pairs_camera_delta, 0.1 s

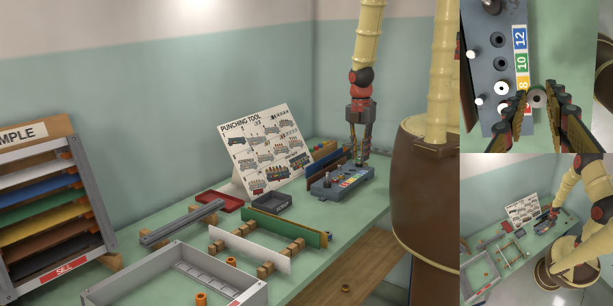R 460 5 1476, 8 95 31, 73 16 -67, 26. Base. Camera 1483, -7 -94 -33

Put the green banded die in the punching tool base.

position x=-17 y=-8 z=+47 rotation rx=+0.6 ry=-0.1 rz=+0.3 grip=-26 | base forward=+0 left=+0 turn_left=+0.0
